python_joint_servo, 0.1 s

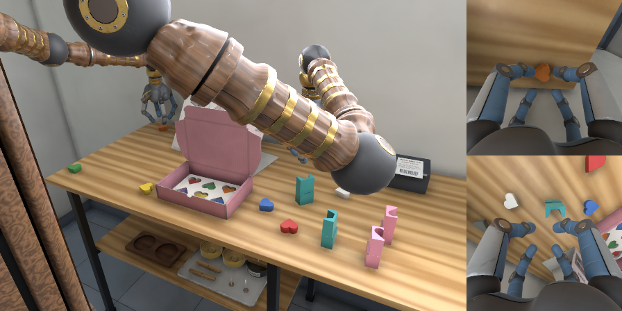R joints 60 52 -79 103 54 -106 -56, 650 -336 946, 0 0 -100, 0 100 0, 55, tips 0 -38 179, 37 0 179, 0 37 179, -37 0 179. L joints 40 70 -92 53 66 -72 -18, 864 443 866, 12 12 -99, -81 58 -3, 57, tips 0 38 179, 38 0 179, 0 -38 179, -38 0 179. Torso joints 428. Base. Camera -242 -589 1425, 76 44 -47, 48 -87 -4
right.servo_j([1.055, 0.910, -1.384, 1.804, 0.942, -1.857, -0.981])
right.gripper.move(0.055)
right.move_thumb(0.000, -0.038, 0.179)
right.move_index(0.037, 0.000, 0.179)
right.move_middle(0.000, 0.037, 0.179)
right.move_ring(-0.037, 0.000, 0.179)
left.servo_j([0.695, 1.229, -1.612, 0.930, 1.160, -1.254, -0.306])
left.gripper.move(0.057)
left.move_thumb(0.000, 0.038, 0.179)
left.move_index(0.038, 0.000, 0.179)
left.move_middle(0.000, -0.038, 0.179)
left.move_ring(-0.038, 0.000, 0.179)
torso.move(0.428)
base.move(0.000, 0.000, 0.000)

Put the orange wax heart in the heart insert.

right.gripper.move(0.056)
right.move_thumb(0.000, -0.037, 0.178)
right.move_index(0.038, 0.000, 0.179)
right.move_middle(0.000, 0.038, 0.179)
right.move_ring(-0.038, 0.000, 0.179)
left.servo_j([0.671, 1.206, -1.613, 0.879, 1.143, -1.220, -0.336])
left.move_index(0.039, 0.000, 0.179)
